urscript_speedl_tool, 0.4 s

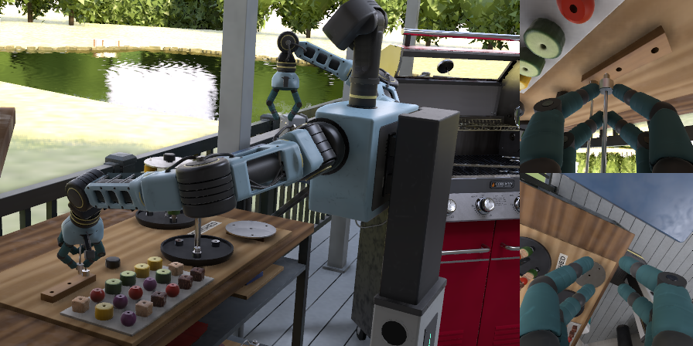R 90 300 1992, 1 100 0, 100 -1 -2, 27, tips 19 -22 131, 19 22 131, -19 22 131, -19 -22 131. L -367 545 1358, -23 84 50, -91 0 -41, 12, tips 18 14 131, 19 -14 131, -19 -6 130, -19 6 130. Base. Camera 639, 1 24 97, 100 -6 0

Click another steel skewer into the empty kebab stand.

speedl(in_tool([-0.002, 0.002, -0.001, 0.00, 0.00, 0.00]), a=5) # right
rq_move(193) # right
set_thumb([0.000, 0.000, 0.000]) # right
set_index([0.000, 0.000, 0.000]) # right
set_middle([0.000, 0.000, 0.000]) # right
set_ring([0.000, 0.000, 0.000]) # right
speedl(in_tool([-0.052, -0.192, 0.005, 0.41, 0.00, 0.63]), a=5) # left
rq_move(255) # left
set_thumb([0.000, -0.012, -0.005]) # left
set_index([0.000, 0.020, -0.012]) # left
set_middle([0.000, 0.019, -0.012]) # left
set_ring([0.000, -0.019, -0.012]) # left
set_base([0.000, 0.000, 0.000])
